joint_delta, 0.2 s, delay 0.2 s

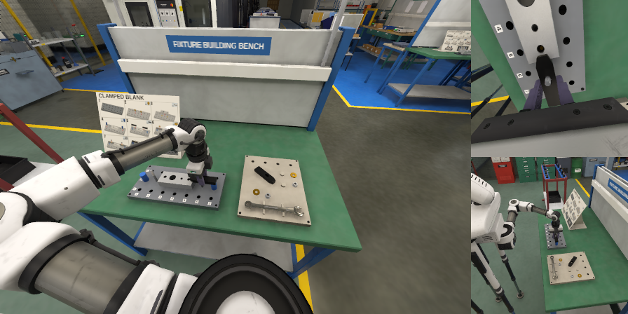R joints -88 104 90 120 -102 -83 -121, 613 191 60, 0 0 -100, 100 0 0, 28. Torso joints 634. Base. Head 8 44. Camera 252 11 549, 71 10 -70, 14 -99 0

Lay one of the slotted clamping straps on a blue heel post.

R500499501501502501499514 B500500500
